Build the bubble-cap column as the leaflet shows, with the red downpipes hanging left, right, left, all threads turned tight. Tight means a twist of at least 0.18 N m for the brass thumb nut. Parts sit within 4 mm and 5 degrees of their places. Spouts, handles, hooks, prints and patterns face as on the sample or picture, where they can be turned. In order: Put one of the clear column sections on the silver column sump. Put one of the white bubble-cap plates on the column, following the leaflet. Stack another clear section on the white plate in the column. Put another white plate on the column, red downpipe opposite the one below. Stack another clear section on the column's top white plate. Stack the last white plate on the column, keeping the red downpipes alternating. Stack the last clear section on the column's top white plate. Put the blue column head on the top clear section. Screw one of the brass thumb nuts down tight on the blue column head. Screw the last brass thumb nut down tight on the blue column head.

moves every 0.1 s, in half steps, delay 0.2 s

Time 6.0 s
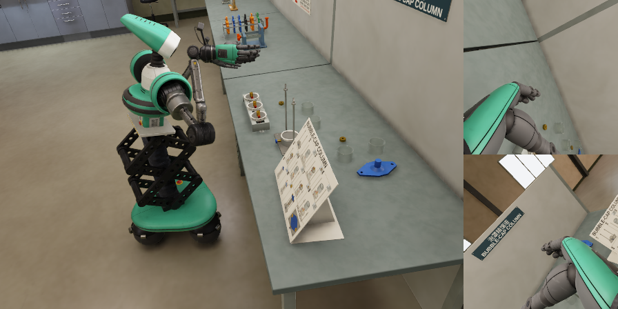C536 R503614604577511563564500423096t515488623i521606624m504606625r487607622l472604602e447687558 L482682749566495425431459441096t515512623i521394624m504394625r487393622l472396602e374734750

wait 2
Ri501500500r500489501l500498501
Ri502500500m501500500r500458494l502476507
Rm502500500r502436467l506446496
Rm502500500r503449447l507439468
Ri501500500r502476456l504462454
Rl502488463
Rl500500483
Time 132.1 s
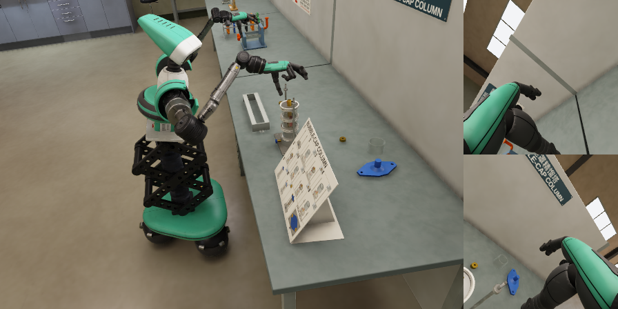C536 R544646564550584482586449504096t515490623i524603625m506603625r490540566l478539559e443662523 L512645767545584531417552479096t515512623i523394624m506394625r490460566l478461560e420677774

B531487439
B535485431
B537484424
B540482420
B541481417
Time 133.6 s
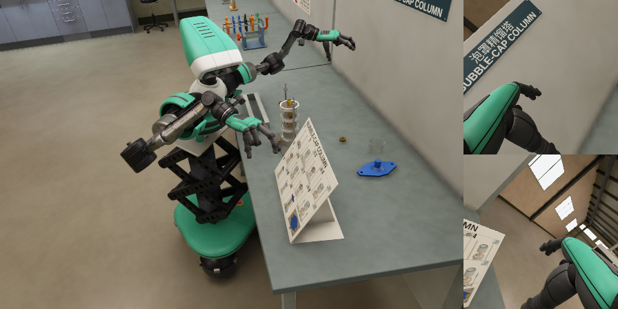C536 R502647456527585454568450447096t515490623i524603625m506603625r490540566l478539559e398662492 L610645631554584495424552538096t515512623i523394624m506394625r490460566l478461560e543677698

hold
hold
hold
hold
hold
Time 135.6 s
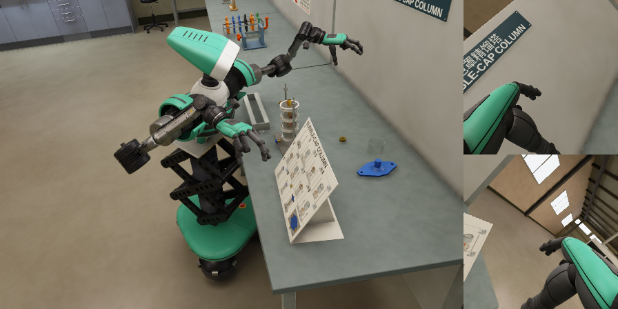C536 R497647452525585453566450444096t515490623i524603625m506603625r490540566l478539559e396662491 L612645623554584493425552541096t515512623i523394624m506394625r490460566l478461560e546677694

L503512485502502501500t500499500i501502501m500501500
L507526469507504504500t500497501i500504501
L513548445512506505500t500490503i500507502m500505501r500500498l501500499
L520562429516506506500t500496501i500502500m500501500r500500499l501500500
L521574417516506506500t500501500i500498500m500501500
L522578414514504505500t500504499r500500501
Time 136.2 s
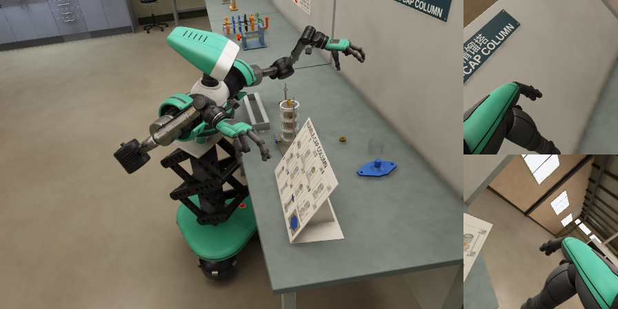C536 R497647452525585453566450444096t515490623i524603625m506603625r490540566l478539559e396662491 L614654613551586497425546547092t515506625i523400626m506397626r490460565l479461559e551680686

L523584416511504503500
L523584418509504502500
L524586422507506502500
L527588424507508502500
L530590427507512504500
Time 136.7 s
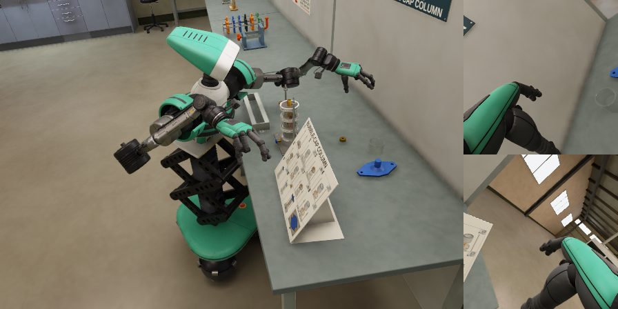C536 R497647452525585453566450444096t515490623i524603625m506603625r490540566l478539559e396662491 L620675593547588504425538554096t515510624i524397625m506396626r490460566l479461560e556688671

L532590428508514506500
L534588430506518509500e504518456
L534588430507524511500
L533582434507526511500
L530574439507528511500
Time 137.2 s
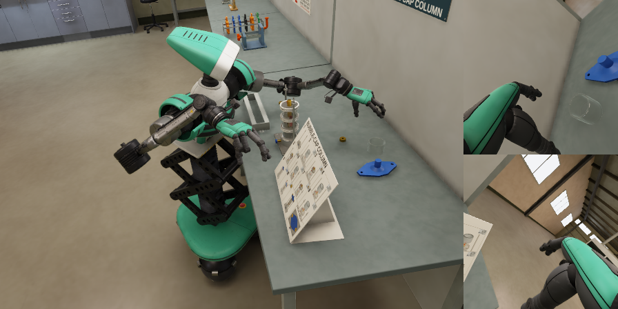C536 R497647452525585453566450444096t515490623i524603625m506603625r490540566l478539559e396662491 L628698574542591504431528567096t515510624i523397625m506396626r490460566l479461560e557694659

L524554453504522509500
L517536467501516506500
L508516484
L503504495500504500500
hold
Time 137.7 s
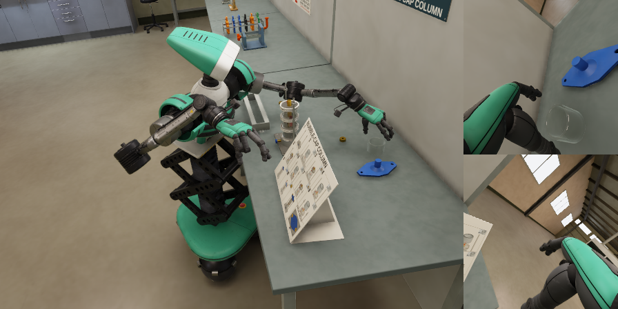C536 R497647452525585453566450444096t515490623i524603625m506603625r490540566l478539559e396662491 L633711563535593502441521578096t515510624i523397625m506396626r490460566l479461560e557695649

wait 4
L500498502
hold
hold
hold
L498516500t500494501i500505501m500504500
L498534500499500502500i500505501
L498550500i500505500m500505500
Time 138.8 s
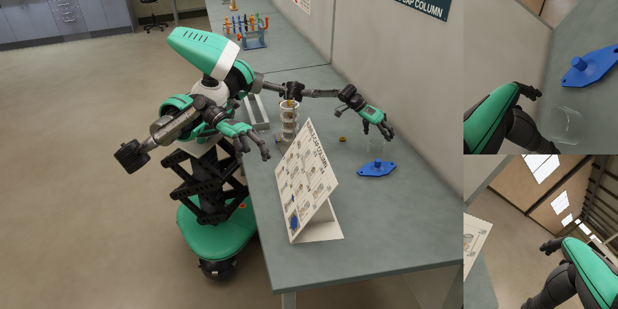C536 R497647452525585453566450444096t515490623i524603625m506603625r490540566l478539559e396662491 L633711563536593502442521579096t515509624i523397625m506396626r490460566l479461560e557695649

L498550500t500497501i501500500m500501500
L498542500t500485502i500506501m500507500r500499498l500500498
L498530500t500499500i500501500m500501500r500499500l500501500
L500514500t500488501i499506501m500507500r500500498l500500499
L500506500t500509498i500497499m500498500r500500501l500500501
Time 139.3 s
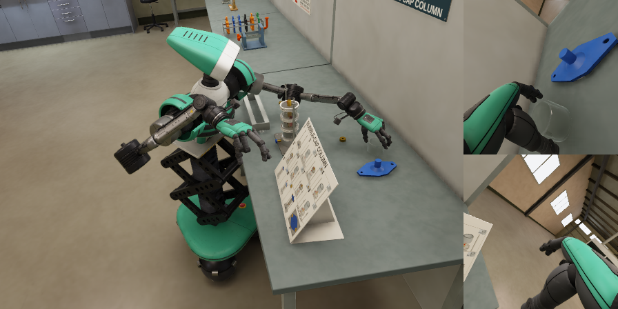C536 R497647452525585453566450444096t515490623i524603625m506603625r490540566l478539559e396662491 L633722563535594501442521579077t515497626i524405627m506404625r490460565l479461559e555699650

Lt500499500i500500499m500503500r500501500
Lt500509498i500496499m501497500r500500501
hold
Lt500501499i500503500m500505500
Lt500492500i500511500m500511500
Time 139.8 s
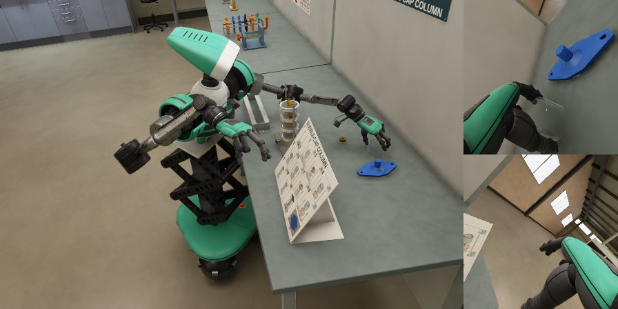C536 R497647452525585453566450444096t515490623i524603625m506603625r490540566l478539559e396662491 L633723563535594501442521579081t515500625i523404626m506405626r490460566l479461559e555699650

Lt500489500m500512500
Lt500489500i500510500m500511500
Lt500501500i500499500m500501500
Lt500494500i500501500m500504499r500500499l500500499
Lt500484500i500505500m500507498r500500497l501500497
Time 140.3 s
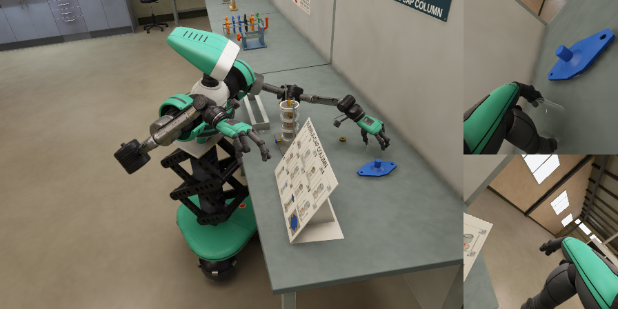C536 R497647452525585453566450444096t515490623i524603625m506603625r490540566l478539559e396662491 L633723563535594501442521579066t515495625i523414626m506414626r490460566l479461560e555699650

Lt501477499i500509500m500510498
Lt501479499m500510498r500500497
Lt501478498i499510499m500513498r500500497l501500497
Lt501479498
Lr500500497
Lr500500497l500500498
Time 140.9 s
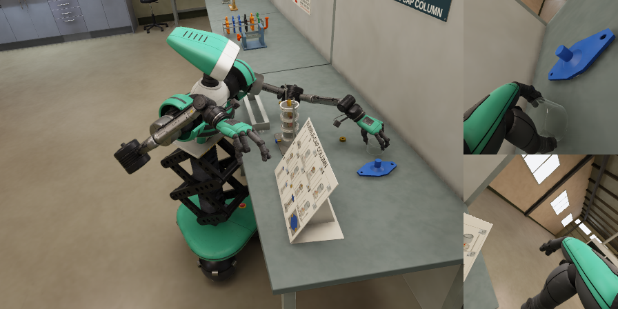C536 R497647452525585453566450444096t515490623i524603625m506603625r490540566l478539559e396662491 L633723563535594501442521579064t515493625i524415626m507414625r490460562l479461555e555699650

L500498500
L500486500
L496474501r500499498l500499499
L487460507499506496500
L475452516499512494500
L455438527498522492500t500478498r499499499l500499499
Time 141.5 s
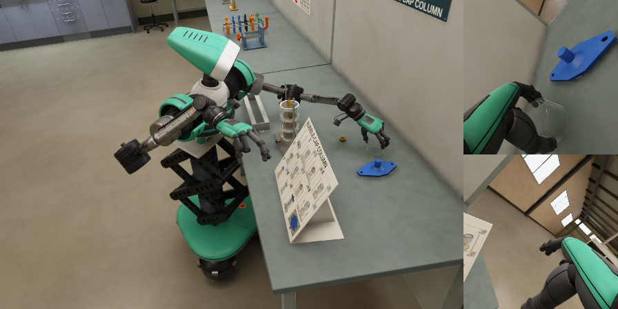C536 R497647452525585453566450444096t515490623i524603625m506603625r490540566l478539559e396662491 L633720563535594501442521579064t515494625i524415625m506415625r490460558l479460552e556698651

L439430536496528491500e497482579
L430424544495534489500
L425426549496536491500r500498499l500499499
L422430550496538493500
L418434551495538495500
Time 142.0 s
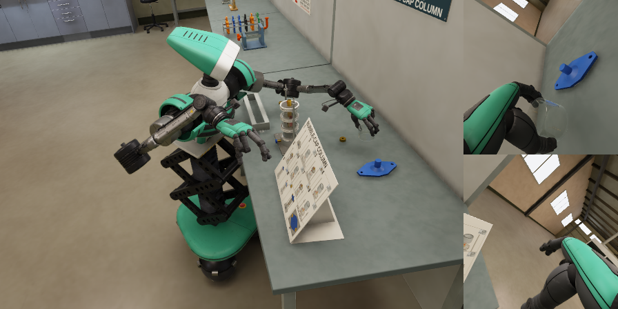C536 R497647452525585453566450444096t515490623i524603625m506603625r490540566l478539559e396662491 L620704571542590490463527589064t515494625i524415625m506415625r490459557l478459551e554694670

L416436551495540497500
L415434549495540497500
L416434545498540499500
L415434539498540500500
L415432533500540502500
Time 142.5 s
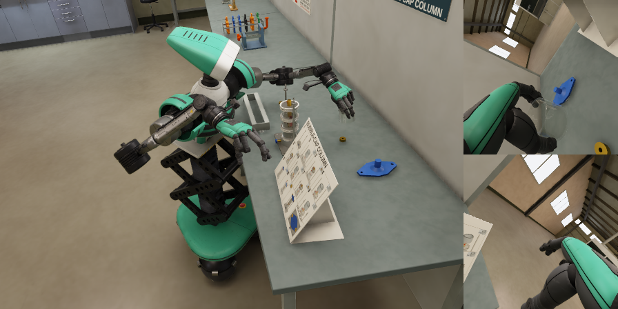C536 R497647452525585453566450444096t515490623i524603625m506603625r490540566l478539559e396662491 L599687583541587473495532595064t515494625i524415625m506415625r490457556l478458551e547686690

L414430529501540504500
L415428523501540504500
L416430518503540503500
L417434514505540505500
L416440510505540505500
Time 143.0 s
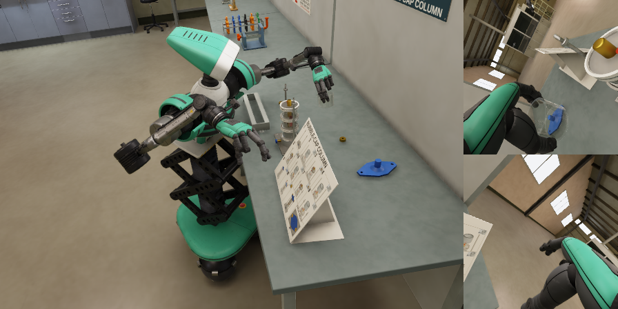C536 R497647452525585453566450444096t515490623i524603625m506603625r490540566l478539559e396662491 L577671590529588461527531591064t515494625i524415625m506415625r490457556l478458551e545680694

L415452506507540504500
L415464504511540503500
L416480502514538505500e526494457
L421496499515534504500e522494462
L438510499513526503500
